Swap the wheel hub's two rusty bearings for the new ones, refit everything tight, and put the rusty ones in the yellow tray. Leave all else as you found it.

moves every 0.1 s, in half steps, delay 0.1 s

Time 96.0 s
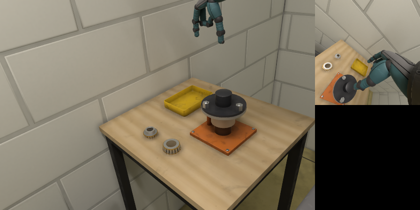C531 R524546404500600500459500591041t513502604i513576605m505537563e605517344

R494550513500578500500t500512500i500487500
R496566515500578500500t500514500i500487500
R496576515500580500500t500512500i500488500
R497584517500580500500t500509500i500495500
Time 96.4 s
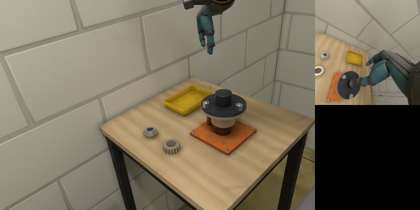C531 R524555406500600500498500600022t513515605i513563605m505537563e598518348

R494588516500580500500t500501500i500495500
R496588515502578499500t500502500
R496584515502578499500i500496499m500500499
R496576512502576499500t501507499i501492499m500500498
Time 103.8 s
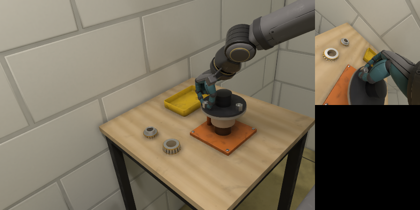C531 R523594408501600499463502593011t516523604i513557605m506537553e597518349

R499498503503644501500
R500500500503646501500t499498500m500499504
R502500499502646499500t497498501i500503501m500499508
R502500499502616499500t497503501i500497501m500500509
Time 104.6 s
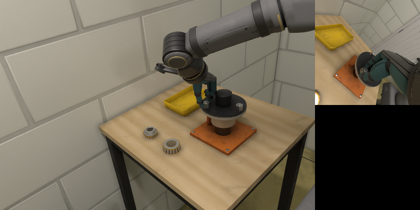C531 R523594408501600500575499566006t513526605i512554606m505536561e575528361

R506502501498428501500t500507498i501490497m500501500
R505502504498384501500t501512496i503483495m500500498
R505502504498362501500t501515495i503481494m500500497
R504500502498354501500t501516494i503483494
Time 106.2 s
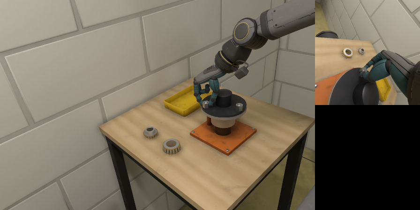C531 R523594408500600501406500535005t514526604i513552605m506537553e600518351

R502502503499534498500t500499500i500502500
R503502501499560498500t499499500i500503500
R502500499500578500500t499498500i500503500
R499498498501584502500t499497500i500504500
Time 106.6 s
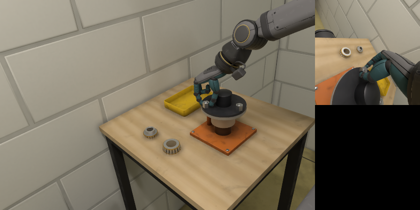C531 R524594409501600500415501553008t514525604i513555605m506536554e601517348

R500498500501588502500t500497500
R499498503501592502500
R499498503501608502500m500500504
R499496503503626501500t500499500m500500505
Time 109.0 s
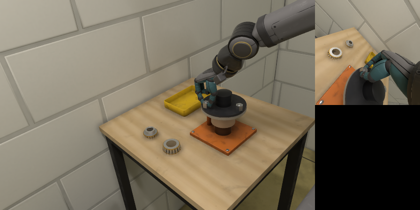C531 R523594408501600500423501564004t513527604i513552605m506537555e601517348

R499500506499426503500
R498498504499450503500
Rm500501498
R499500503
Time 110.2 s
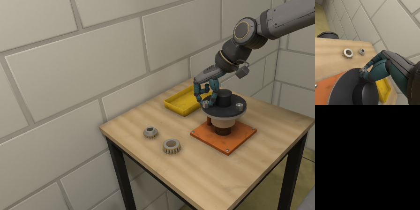C531 R523594408500600500406500534005t514526604i513551605m506538552e600518351

Rt500514496i501488496
Rt500505499i500495499
R499500503500504500500t500499500i499500500
R502500503499526498500t501499500i500501500
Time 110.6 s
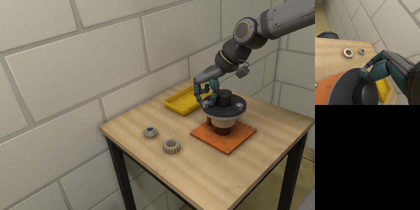C531 R523594409500600500407500536007t514525605i514552606m506538552e600518351

R503502501499554498500t500498500i499502500
R502502499499574498500t500498500i500502500
R501500497500582500500t500496500i500505500m500500501
R500498500501586502500i500505499m500499505
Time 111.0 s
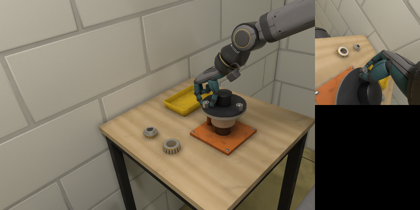C531 R524594408501600499424501564011t514523605i513555606m506538552e601517348

R501498502501592502500t499498500m500498506
R499496503503604501500i499501500m500498506
R499496503503620501500m499500505
R499496503503634501500m499501504
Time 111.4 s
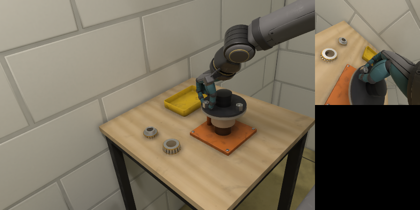C531 R524594408501600499480501598014t513521605i513558606m505536560e598518349

R499498503503642501500
R500498500503646501500
R500500500502646499500m500500501
R501500497502622499500t500506500i501493500
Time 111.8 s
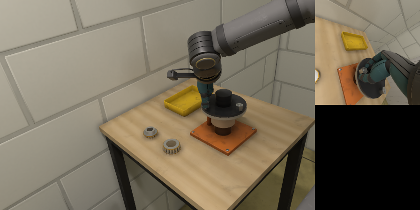C531 R523594408499600500550501587014t513521605i513558606m505537562e583523358

R501500497501576497500i500493500
R502500499i501493500
Rt500505500i500497499
R503502501500476500500t500503499i501494498
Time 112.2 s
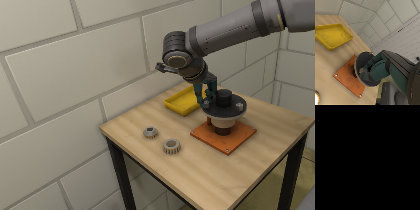C531 R523593408501600500576499566006t513526605i513554606m505536562e576528361

R504502502498430501500t500509497i501488496m500500499
R504502502498388501500t501514495i503482494m500500497
R505500504498364501500t501515494i503481493
R504500502500356500500t501514495i503484494m500500497
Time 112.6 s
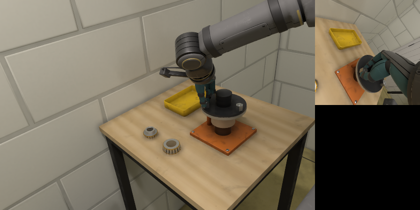C531 R523594408500600500535500594004t513527604i514551605m505536560e586522356

R502500503500354500500t501516494i502484494m500500497
R501500502500362500500
R501500502499378503500m500500497
R502500503499394503500
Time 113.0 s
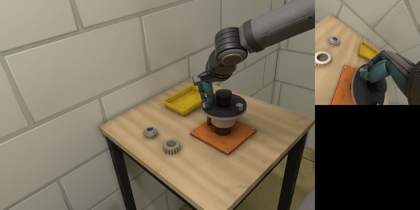C531 R523594408501600499457501590004t513528604i513552605m505537557e599518348

R501500504499406503500
R501500504501412502500i503482494m500500498
R501498504501414502500
R499498506501420502500
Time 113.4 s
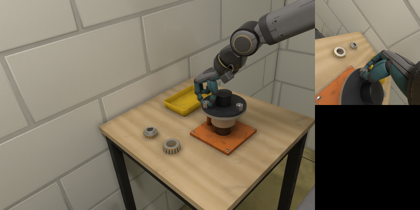C531 R523594408501600500414501551004t514528604i513552606m505537554e601517348

R499498506499442503500t500515495m500501498
Rt500511497i502488496m500501499
R501500504498490501500t500504499i501497499m500500501
R501500504498506501500t500500499i500501500m500499501
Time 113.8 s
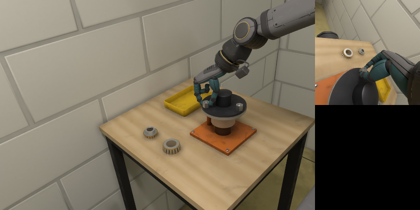C531 R523594408500600501406500534006t514526604i513552606m505537554e600518350

R502500503499532498500t500500499i500502500
R501500502499560498500t499499500i499502500
R502500499499576498500t499498500i499503500
R499498498500584500500t499495500i499506499m500500502
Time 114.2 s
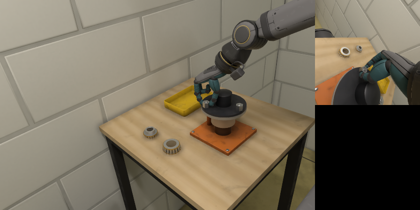C531 R524594408501600500421501562009t514524604i512555606m505537554e601517348

R500500500501588502500t499496500i500504499
R499498503501592502500t499498500m500500506
R499498503503606501500
R499496503503624501500
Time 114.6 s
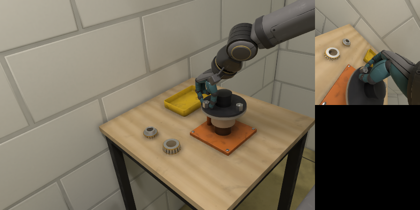C531 R524594408501600499457502590013t513521604i513558605m505536559e599518348

R499496503503638501500i500499500m500500502
R501496502503644501500m500500502
R500498500503646501500
R499500498502644499500
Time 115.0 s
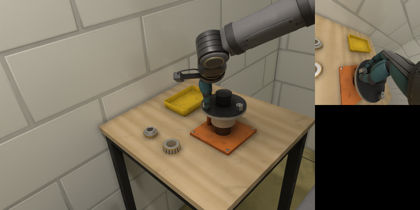C531 R523593408500600499535501594013t513521604i513558605m505536561e586521356

R501502497502612499500t500506500i500495500
R501502497501566497500t500507500i501492500
Rt500504499i501496499
R503500501t501509497i502491497m500500498
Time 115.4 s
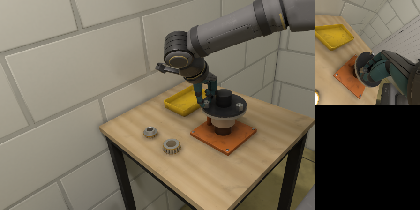C531 R523593408500600500575500566006t513526604i513554605m505536562e576527361

R504500502500468500500t501513496i502486495m500500497
R504500502498422501500t501513496
R504500502499382503500m500500497
R502498503498362501500
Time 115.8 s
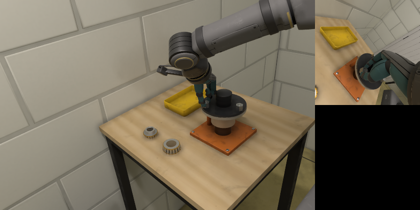C531 R523594408500600500541500591004t513527604i513552604m505536558e583523357

R502500503500356500500i502489496m500500497
R502500503500354500500t501514496i502488496
R502500503501364502500m500500497
R502500503501380502500
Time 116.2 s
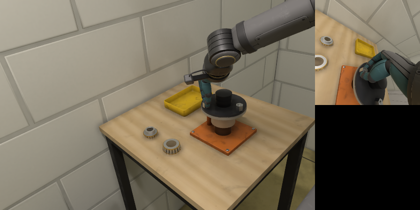C531 R523594408501600499470501595004t513528604i514552605m505536555e598518349

R501500504501396502500t501513496
R499500506501408502500
R500500507501412502500t501512496m500501499
R500500507499414503500
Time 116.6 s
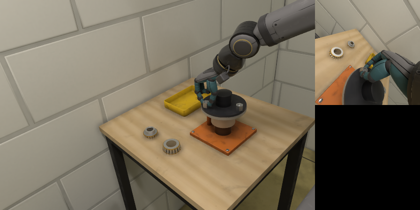C531 R523594408501600500424501565004t514528604i514553605m505536554e601517348

R499498506499422503500
R496498505499448503500
hold
R498500504
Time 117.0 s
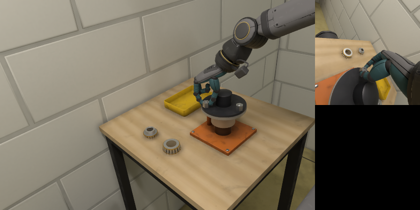C531 R523593408500600500406500534005t514527604i514552605m505537553e600518350

hold
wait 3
Rt500508498i501493498
R499500503500506500500t500501500i500499500
R499500503499530498500t500499500i500501500
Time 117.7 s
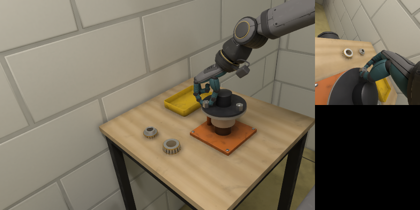C531 R523593408500600500406500534005t514527604i514552605m505537553e600518350

R501502502499556498500t500499500i500502500
R501502502500576500500t500498500i500502500
R500498500501582502500i500502500
R500498500501588502500
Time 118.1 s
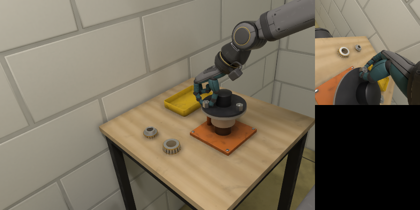C531 R524594408501600500424501565009t514525604i514555605m505537553e601517348

R500498500501592502500
R501498502501606502500
R499498503503622501500
R499496503503636501500
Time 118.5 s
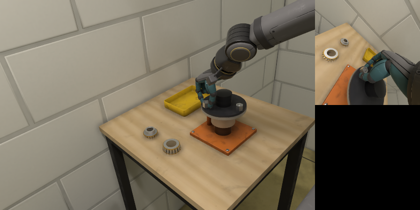C531 R524594408501600499463501593010t514524604i514556605m505537553e598518349

R499498503503644501500t500498500m500500501
R500498500503646501500t499498500m500499505
R500500500502646499500t499500500i499502500m500500508
R501500497501616497500t499505500i499497500m500500508
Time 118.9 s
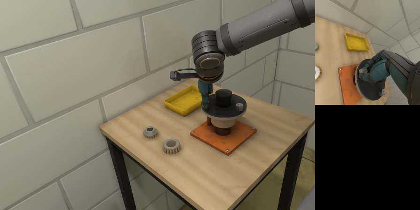C531 R523593408499600500543501590011t514523604i514556605m505536556e583523358

R501502497501570497500t499505500
R502500499i500493500
Rt500504500i500500501
R504500502498472501500t500504499i501497499
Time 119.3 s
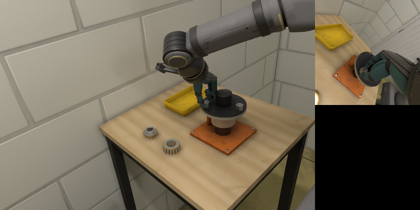C531 R523593408501600500575499566006t513526605i513554606m505536562e576527361

R504500502498426501500t501510497i502491497m500500498
R505500504498386501500t501515494i502484494m500500497
R505500504500364500500
R503500505500356500500t501513496i502488496m500500497
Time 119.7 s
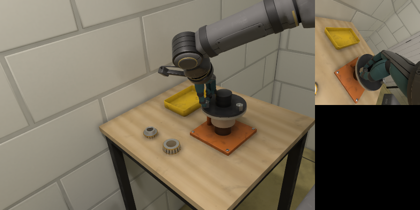C531 R523594408500600499543500590004t513528604i513552605m505537560e586521356

R502498503500354500500t501515495i502487496m500500497
R502498503501362502500
R502500503499378503500m500500497
R501500504499394503500
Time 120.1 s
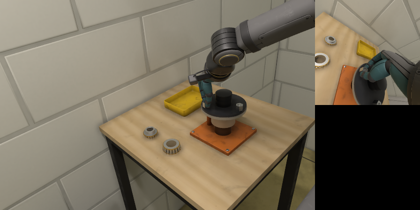C531 R523594408501600499456501590004t514528604i513553605m506537557e599518348

R499498506501406502500
R499498506501412502500t500513495i502486495m500500498
R499498506501414502500
R499498506499422503500
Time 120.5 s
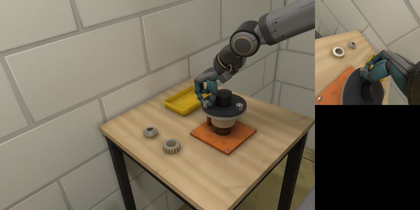C531 R524594408501600500417501556004t514528604i513553605m506537554e601517348

R499498506499446503500
Rt500509497i502491497m500501499
Rt500503500i500498500m500501500
R499498503500508500500t500499500i500501500m500500501
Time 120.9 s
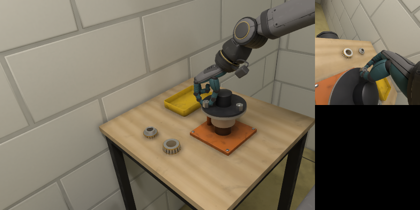C531 R523593408500600500406500535005t514527604i513552605m506537553e600518351

R501500502500534500500i500502500m500499501
R501500502500560500500t500499500i500503500
R500500500500578500500t500498500i500503500
R499498498500584500500i500503500
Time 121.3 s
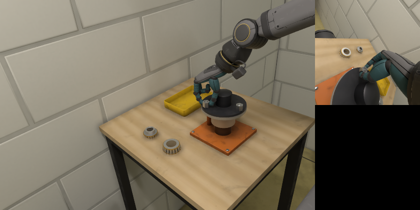C531 R524594409501600500415501553008t514526604i513555605m506537554e601517348

R499500498500588500500t500497500i500501500m500500501
R501498502501594502500t499497500i500501500m500500504
R499498503503608501500m500500505
R499498503503624501500m500500505
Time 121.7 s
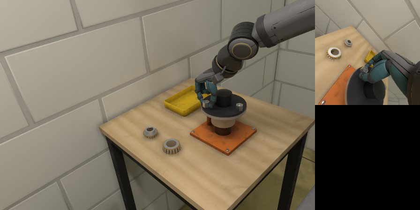C531 R524594408501600498459502591012t514522604i513557605m506536557e599518348

R499496503503638501500
R498496501503644501500
R500498500503646501500m500500502
R499500498502642499500t500502500m500500502
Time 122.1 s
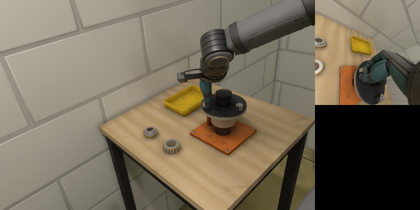C531 R523593408499600499527501596012t513522604i513557605m506536560e586522356

R502502499501608497500t499505500i500494500
R502500499501562497500i500491500
Rt500505500i500496500
R503500501500504500500t500504500i500501500
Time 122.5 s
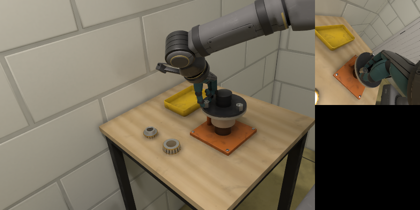C531 R523593408500600500575500566007t513525605i513553606m506536562e576527361

R503500501500464500500t500505498i501495498
R502500503500418500500t501510496i502488496m500500498
R504500502500378500500t501512495i503484495m500500497
R502500503498360501500t501510497i502488497
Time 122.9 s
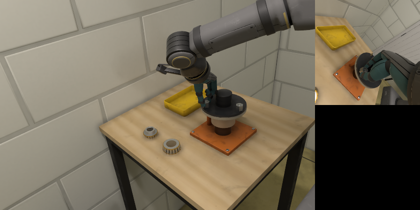C531 R523593408500600500556500583005t513527604i513552605m506536561e583523357

R502498503498356501500t501512496i502488496m500500497
R502500503498356501500t501514496i501487495m500500497
R501500502500368500500t501515495i502485494
R501500502501382502500m500500497
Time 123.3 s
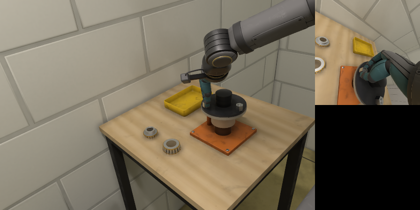C531 R523594408501600499477501597004t513527604i513552605m506536557e598518349

R499498503501398502500
R501498504499408503500m500500497
R499498506501414502500
R499498506499414503500
